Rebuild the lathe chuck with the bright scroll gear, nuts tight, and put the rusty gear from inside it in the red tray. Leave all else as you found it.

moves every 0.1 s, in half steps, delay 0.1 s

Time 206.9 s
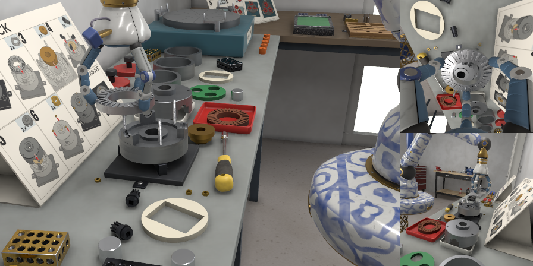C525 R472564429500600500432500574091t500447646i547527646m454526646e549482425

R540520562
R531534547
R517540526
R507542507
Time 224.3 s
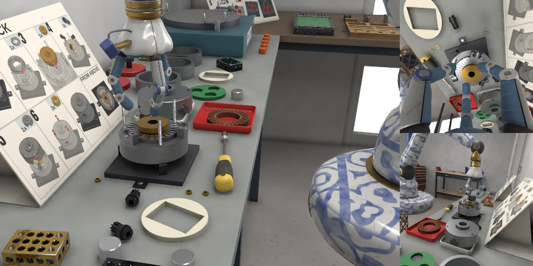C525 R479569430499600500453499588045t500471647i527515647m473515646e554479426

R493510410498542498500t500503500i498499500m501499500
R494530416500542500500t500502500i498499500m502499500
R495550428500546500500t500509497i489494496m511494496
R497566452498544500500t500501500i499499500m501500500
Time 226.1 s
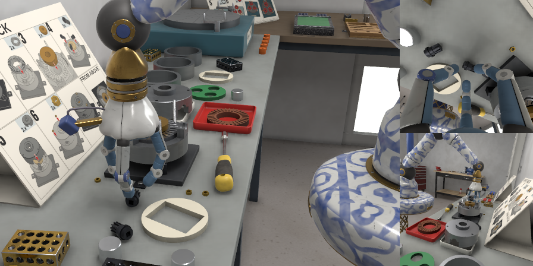C525 R474594405500600501510499599034t500475646i522513646m479512647e542487414

R494532499
R500522500
R502512500
hold
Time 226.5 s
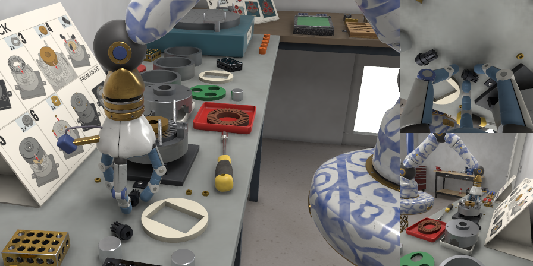C525 R473601404500600501510499600034t500475646i522513646m479512647e538490413

hold
Rt500503500i498499500m503498500
Rt500505500i496498500m505497500
hold
Rt500505500i496498500m505497500
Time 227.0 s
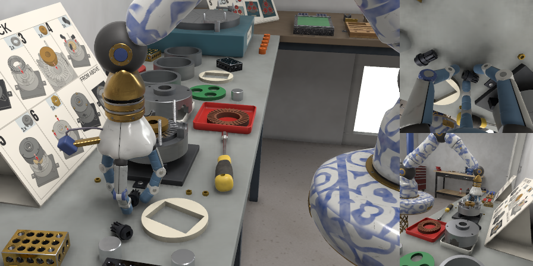C525 R473601404500600500510500600029t500478646i520512646m481511647e538490413

Rt500505500i496498500m505497500
Rt500505500i496498500m505497500
Rt500505500i501500500m501500499
Rt500505500i501500500m500500499
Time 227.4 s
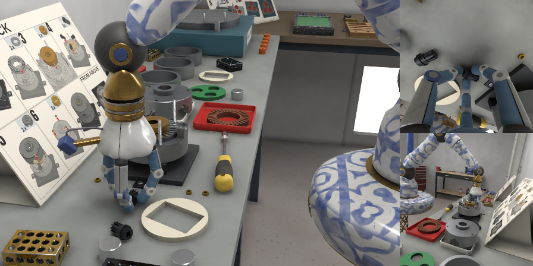C525 R473601404500600501510500600019t500484646i517510647m485508647e538490413

Rt500505500
Rt500501499i496498498m504498498
Rt500504497i490495496m510495496
Rt500508495i486492493m515492493
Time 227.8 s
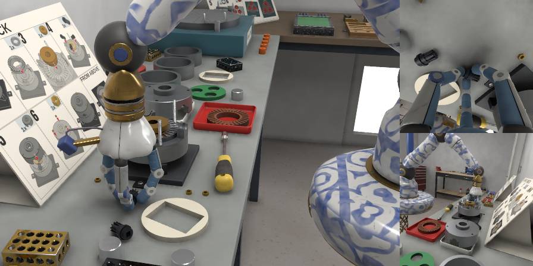C525 R473601404500600500510500600017t500488647i518510647m485509647e538490413

Rt500509495i486492493m515492492
Ri486493493
hold
hold
R500490500
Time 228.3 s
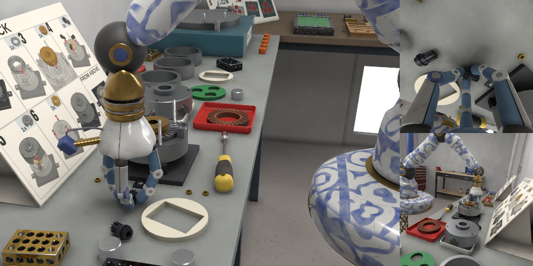C525 R473601404500600500510500600014t500488646i516509646m487507646e538490413

R500476500500494500500
R500450500500460500500
R498426502500424500500
R501416506500406500500e530476535
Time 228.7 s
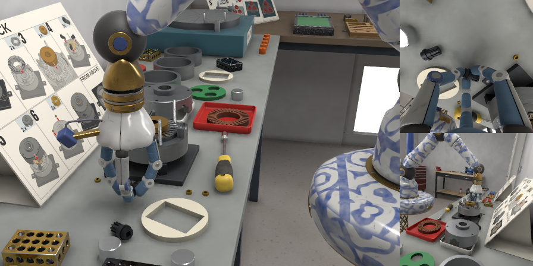C525 R473595404500600500496500600014t500488646i516509646m487507646e540488414

R499416512500398500500e530480535
R501424526500396500500
R500434536500394500500
R499448552500394500500
